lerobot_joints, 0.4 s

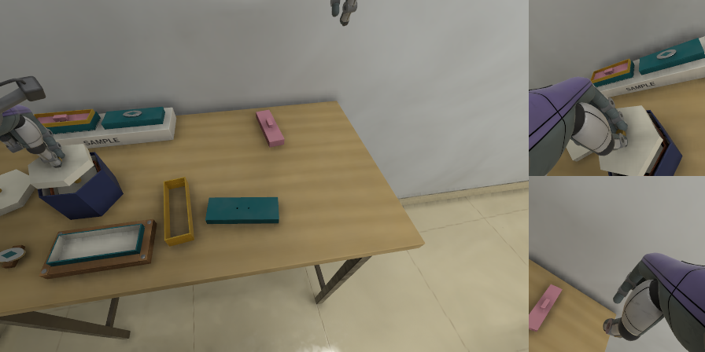R joints 134 46 -81 86 -105 82 -140, 618 -222 1153, 1 0 -100, 100 0 1, 15, tips 15 26 124, 15 67 125, 6 44 74, -10 40 66. L joints 116 71 -87 119 54 -83 78, 513 321 982, 0 0 -100, -88 -48 0, 4, tips 15 -37 124, 24 -56 125, 7 -56 125, -10 -42 56. Torso joints 409. Base. Camera 169 -12 1283, 62 -10 -78, -16 -99 0
{"right_j1.pos": 133.5, "right_j2.pos": 46.2, "right_j3.pos": -80.9, "right_j4.pos": 86.4, "right_j5.pos": -104.6, "right_j6.pos": 82.4, "right_j7.pos": -140.2, "right_grip.pos": 15, "right_thumb_x.pos": 14.7, "right_thumb_y.pos": 25.7, "right_thumb_z.pos": 124.3, "right_index_x.pos": 15.2, "right_index_y.pos": 67.3, "right_index_z.pos": 125.3, "right_middle_x.pos": 6.4, "right_middle_y.pos": 43.5, "right_middle_z.pos": 74.0, "right_ring_x.pos": -9.9, "right_ring_y.pos": 40.2, "right_ring_z.pos": 66.1, "left_j1.pos": 116.1, "left_j2.pos": 71.0, "left_j3.pos": -86.8, "left_j4.pos": 118.7, "left_j5.pos": 54.3, "left_j6.pos": -82.9, "left_j7.pos": 77.8, "left_grip.pos": 4, "left_thumb_x.pos": 15.1, "left_thumb_y.pos": -37.3, "left_thumb_z.pos": 124.5, "left_index_x.pos": 23.6, "left_index_y.pos": -56.1, "left_index_z.pos": 125.5, "left_middle_x.pos": 6.5, "left_middle_y.pos": -56.4, "left_middle_z.pos": 125.2, "left_ring_x.pos": -10.0, "left_ring_y.pos": -42.2, "left_ring_z.pos": 55.7, "t1.pos": 409.3, "forward.pos": 0.0, "left.pos": 0.0, "turn_left.pos": 0.0}

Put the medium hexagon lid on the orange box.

{"right_j1.pos": 133.5, "right_j2.pos": 46.2, "right_j3.pos": -80.9, "right_j4.pos": 86.3, "right_j5.pos": -104.7, "right_j6.pos": 82.4, "right_j7.pos": -140.2, "right_grip.pos": 15, "right_thumb_x.pos": 14.8, "right_thumb_y.pos": 25.6, "right_thumb_z.pos": 124.3, "right_index_x.pos": 15.2, "right_index_y.pos": 67.4, "right_index_z.pos": 125.3, "right_middle_x.pos": 6.3, "right_middle_y.pos": 43.5, "right_middle_z.pos": 74.1, "right_ring_x.pos": -9.9, "right_ring_y.pos": 40.2, "right_ring_z.pos": 66.2, "left_j1.pos": 115.3, "left_j2.pos": 70.4, "left_j3.pos": -87.3, "left_j4.pos": 118.6, "left_j5.pos": 52.9, "left_j6.pos": -83.4, "left_j7.pos": 79.5, "left_grip.pos": 0, "left_thumb_x.pos": 17.0, "left_thumb_y.pos": -52.2, "left_thumb_z.pos": 119.1, "left_index_x.pos": 21.8, "left_index_y.pos": -48.9, "left_index_z.pos": 123.1, "left_middle_x.pos": 6.0, "left_middle_y.pos": -50.3, "left_middle_z.pos": 122.3, "left_ring_x.pos": -10.0, "left_ring_y.pos": -42.2, "left_ring_z.pos": 55.7, "t1.pos": 409.3, "forward.pos": 0.0, "left.pos": 0.2, "turn_left.pos": 0.0}
